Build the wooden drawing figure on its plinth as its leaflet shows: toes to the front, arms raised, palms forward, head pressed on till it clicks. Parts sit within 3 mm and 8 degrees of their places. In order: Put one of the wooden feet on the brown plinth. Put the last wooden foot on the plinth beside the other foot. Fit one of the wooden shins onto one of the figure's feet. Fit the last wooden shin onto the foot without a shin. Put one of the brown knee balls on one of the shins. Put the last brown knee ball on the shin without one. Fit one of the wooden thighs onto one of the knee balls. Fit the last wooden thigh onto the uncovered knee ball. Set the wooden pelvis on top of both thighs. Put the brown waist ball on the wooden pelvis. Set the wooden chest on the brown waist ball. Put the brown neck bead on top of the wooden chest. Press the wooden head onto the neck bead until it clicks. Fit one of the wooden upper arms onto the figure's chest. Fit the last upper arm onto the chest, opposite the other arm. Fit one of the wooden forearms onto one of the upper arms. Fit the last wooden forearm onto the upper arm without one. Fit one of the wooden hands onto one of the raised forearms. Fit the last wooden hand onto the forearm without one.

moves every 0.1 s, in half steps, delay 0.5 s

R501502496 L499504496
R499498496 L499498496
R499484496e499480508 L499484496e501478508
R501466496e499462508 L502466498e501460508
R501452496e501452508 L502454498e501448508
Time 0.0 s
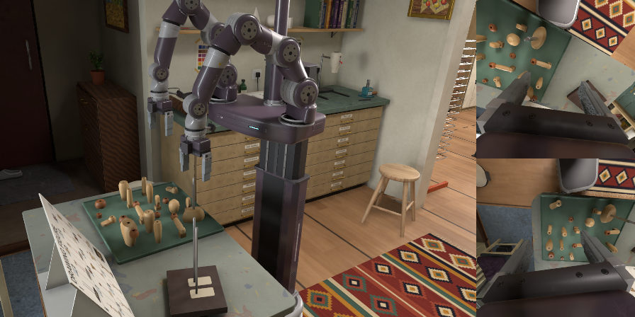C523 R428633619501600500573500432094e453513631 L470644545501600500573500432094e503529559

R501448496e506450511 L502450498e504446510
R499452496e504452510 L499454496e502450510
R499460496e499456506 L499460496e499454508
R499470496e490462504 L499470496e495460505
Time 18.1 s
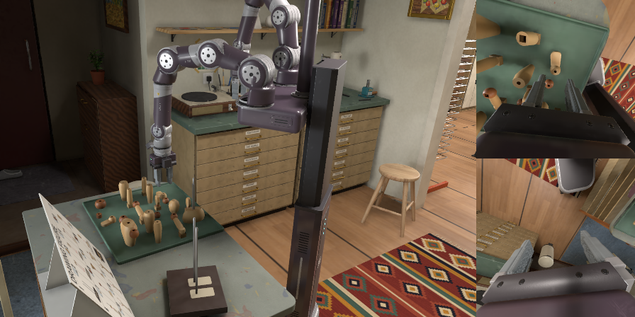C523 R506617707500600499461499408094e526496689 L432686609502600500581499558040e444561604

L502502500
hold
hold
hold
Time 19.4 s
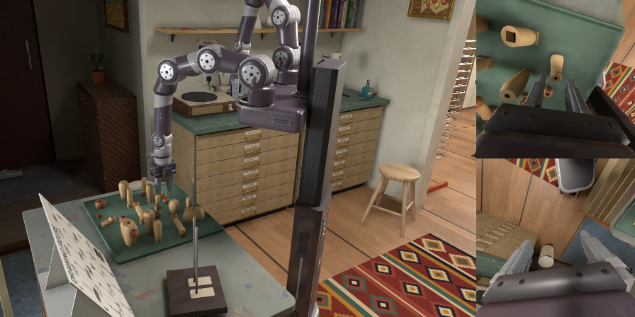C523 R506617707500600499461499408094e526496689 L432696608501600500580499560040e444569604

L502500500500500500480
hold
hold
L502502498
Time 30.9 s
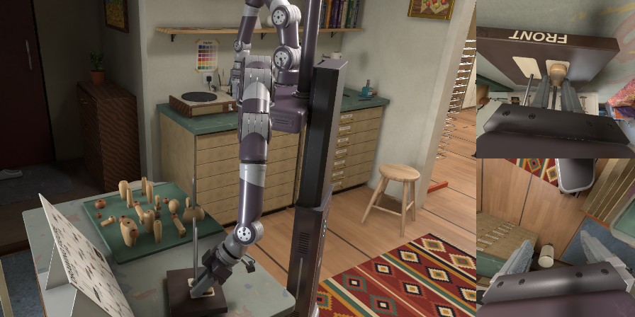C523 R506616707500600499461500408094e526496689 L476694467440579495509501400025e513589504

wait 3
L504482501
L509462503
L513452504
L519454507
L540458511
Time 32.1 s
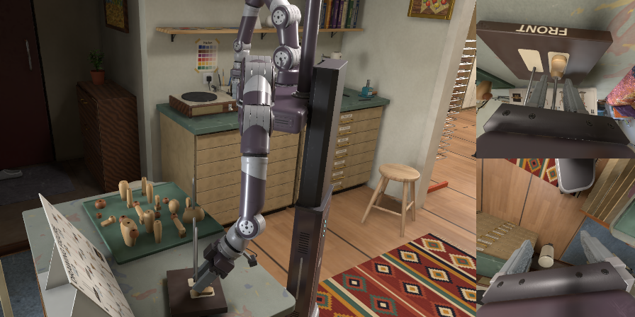C523 R506616707500600499461500408094e526496689 L477688467440580494510500400033e514582503

L534480557499524492500
L491488564498532488500
L456496562498536486500
L435502562497538484500
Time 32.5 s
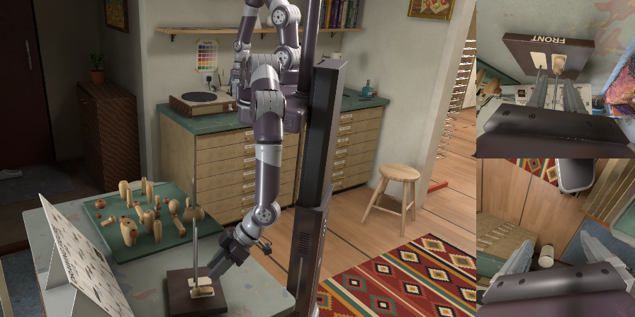C523 R506616707501600499461500408094e526496689 L489680470439579494510500400033e523572501

L433502560497540484500
L433502560498538486500
L435500560496538487500
L437500559496538487500
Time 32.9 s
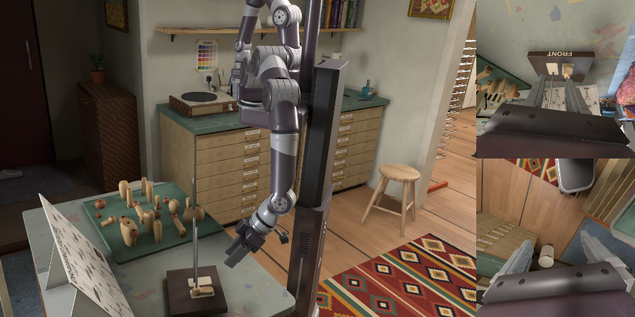C523 R506616707500600499461500408094e526496689 L497676480443582501496499400040e527564503

L437500559494538489500
L435502558494536489500
L435500558492536489500
L434500556492538489500e422486544
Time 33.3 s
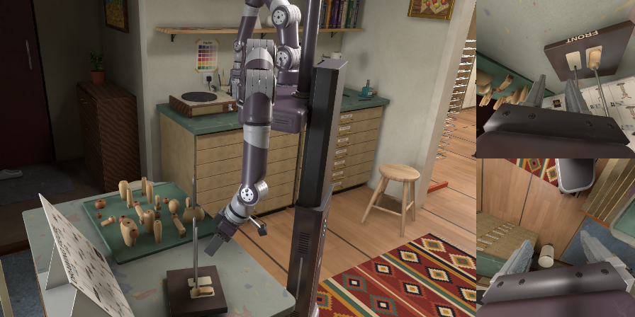C523 R506616707500600499461500408094e526496689 L486676490453587512472498404040e512559503

L436500555490538491500e423490548
L436500555490536491500e423490548
L436498555490536491500
L436500553488536492500
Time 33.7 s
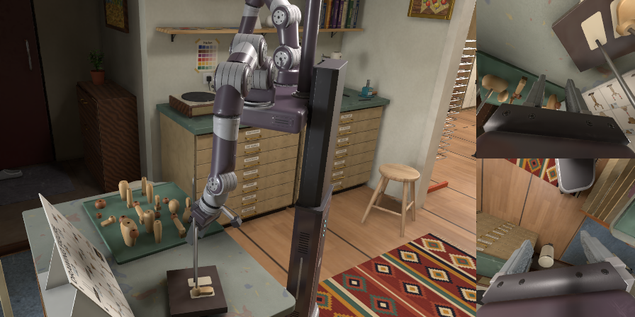C523 R506616707500600499461500408094e526496689 L471676504468592520445499417040e495556508

L436500553489536494500
L436500553487538494500
L434500552487538496500
L436500551487536496500
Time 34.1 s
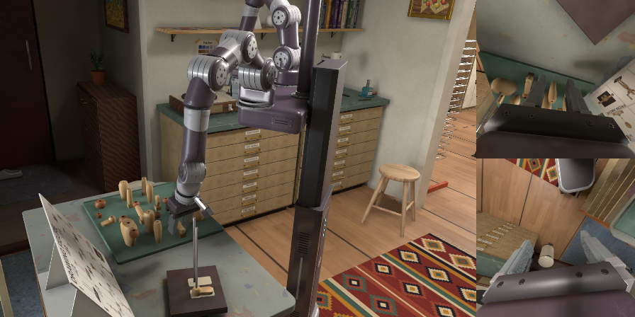C523 R506616707500600499461500408094e527496688 L457676515481596521424499435040e478554517

L434498552487536498500
L434498552487536498500
L434500552486536498500
L433500550486538500500
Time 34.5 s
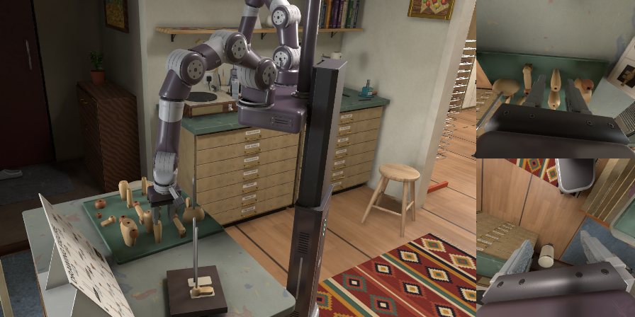C523 R506616707501600499461500408094e526496688 L443676526492598516409499458040e462552529

L434498552486538500500
L432498552486536502500
L432498552486536502500
L434498552486536502500
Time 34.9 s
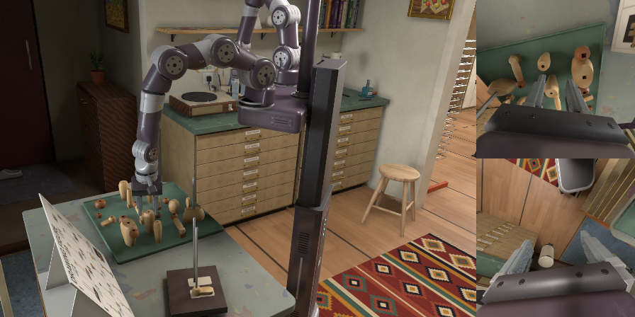C523 R506616707501600499461500408094e526496688 L430675537498600508401499483040e450552542

L433500550487538504500
L435514550487536504500
L437530547487534504500
L453550534490526504500
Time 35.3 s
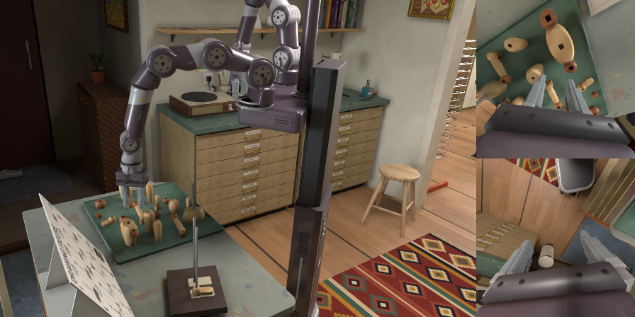C523 R506616707501600499461500408094e527496688 L417675546500600499400500507040e442554556

L473562521494516503500
L489552508
L498532502
L502518498
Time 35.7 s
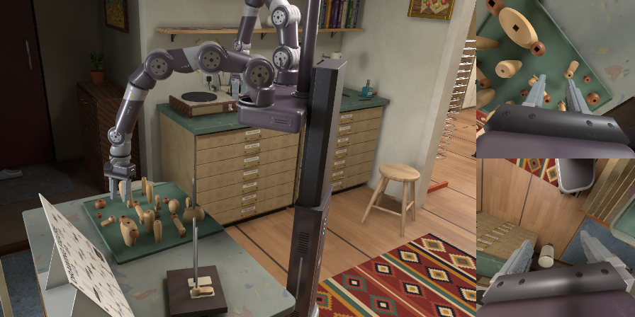C523 R506617707501600499461500408094e527496688 L401676558496599488407500536040e439559568

L502512500
L502508500
hold
L502504500
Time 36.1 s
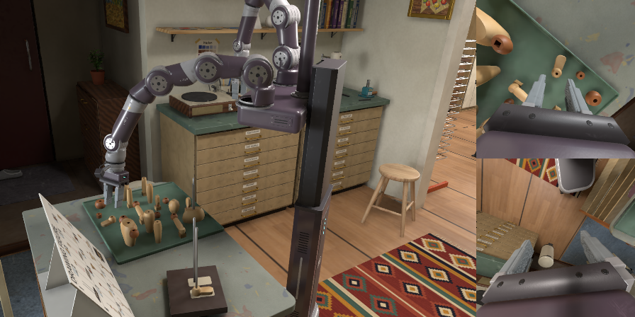C523 R506617707501600499461500408094e527496688 L394686563493598484412502548040e438574574

L502502500
hold
hold
hold
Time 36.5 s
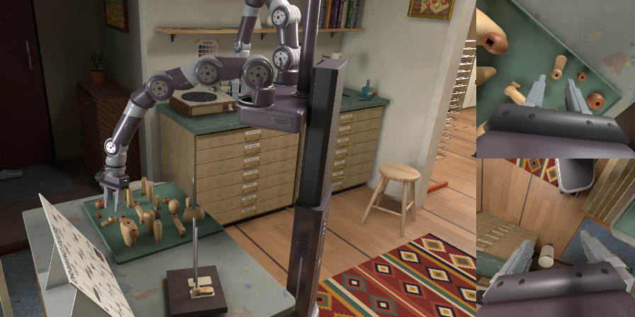C523 R506617707501600499461500408094e527496688 L394689563493598484412501548040e439577574

hold
hold
hold
L504502497
hold
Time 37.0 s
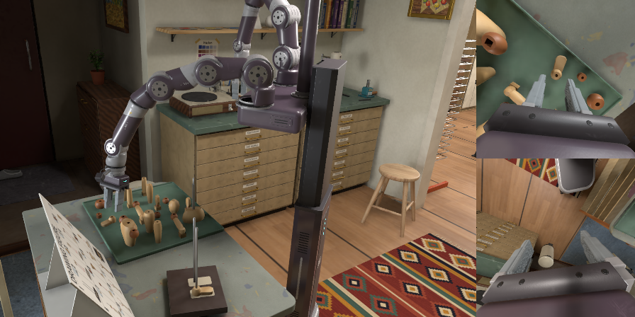C523 R506617707501600499461500408094e527496688 L394689563492598484412501548040e439577574

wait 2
L500516500
L498534500500502502500
L500544500
L500542498
L502534498
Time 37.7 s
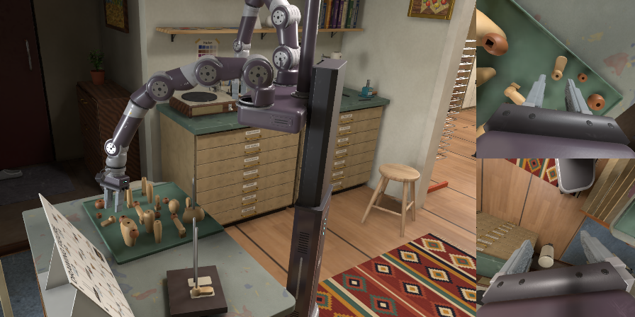C523 R506617707501600499461500408094e527496688 L394690562492598484412501548040e439577573

L502524500
L502512502
hold
L502502500
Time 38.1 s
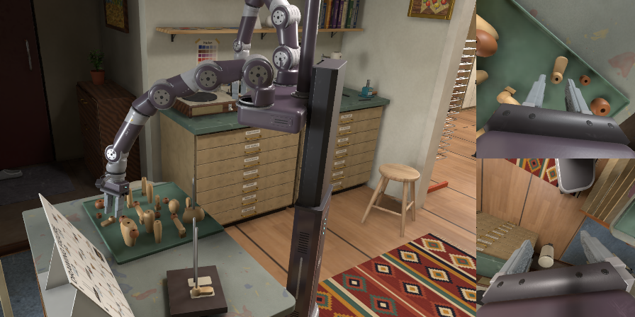C523 R506617707501600499461500408094e527496688 L393695563492598484413501549040e440584573

L500502500500500500479
L502502500
hold
hold
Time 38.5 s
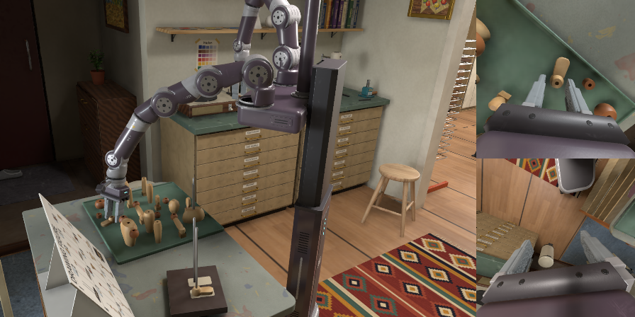C523 R506616707501600499461500408094e527496688 L393700562492598484413500549040e442590573

L502498500
L502492500
L502484500
L502474500
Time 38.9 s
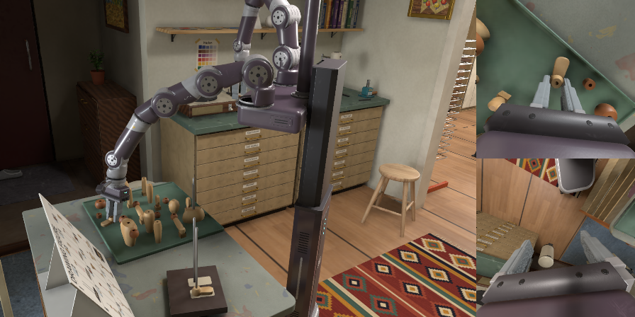C523 R506617707501600499461500408094e527496688 L393701562492598484413501549025e442591573

L500464500
L502462500
L502466502
L502478502
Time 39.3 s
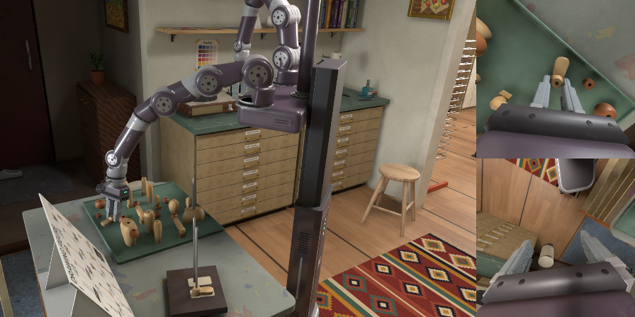C523 R506617707501600499461500408094e527496688 L393699562492598484413500549024e442590573

L502490500
hold
L502500500
hold
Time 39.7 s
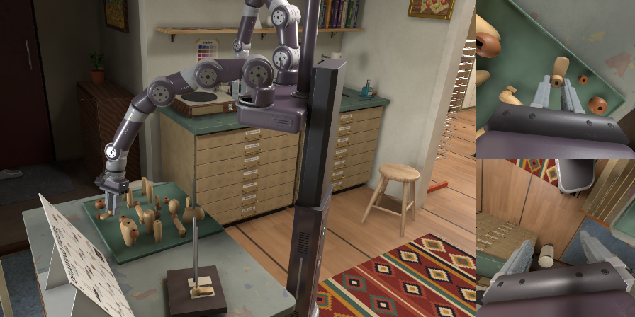C523 R506617707501600499461500408094e527496688 L393693562491598484413500549024e440581573

hold
L504476497500498500500
L509452492500494500500
L523446478500482500500
L540456461500470500500
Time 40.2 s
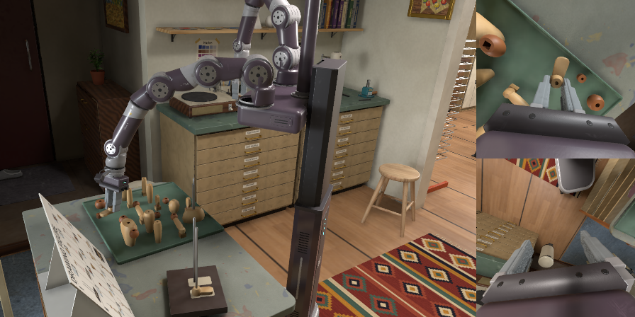C523 R506617707501600499461500408094e527496688 L393690562492598484413500549024e439578573

L549466451500462498500
L550470449500460498500
L550474449500460498500
L549472451500460500500
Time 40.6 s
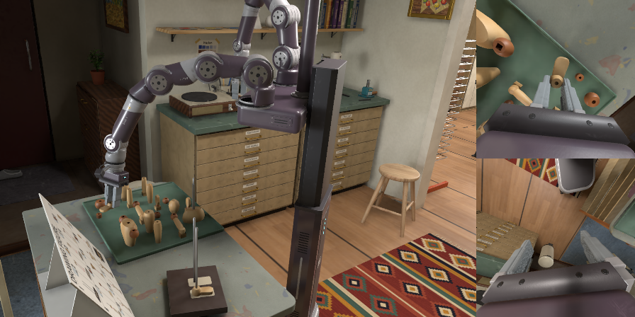C523 R506617707501600499461500408094e527496688 L394684561492598484411500546024e438572573

L549472451500458498500
L549472451500458498500
L550474449500460498500
L550474449500460500500
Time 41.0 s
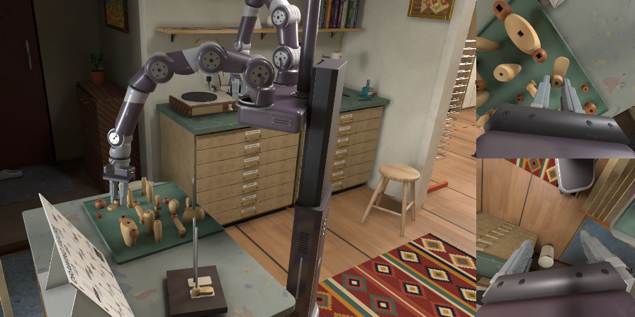C523 R506617707501600499461500408094e527496688 L402677553496598483403500525024e439561567

L549474451500460500500
L549472451500460498500
L549474453500460498500
L549474453500460500500
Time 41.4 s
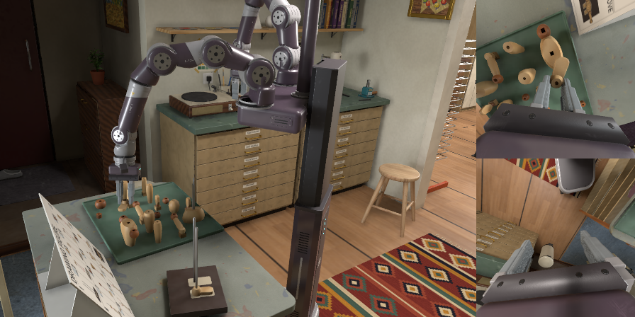C523 R506617707501600499461500408094e527496688 L413670542502598483400500492024e442553560

L549474453500460500500
L549472451500460498500
L549472451500460498500
L547474453500460498500
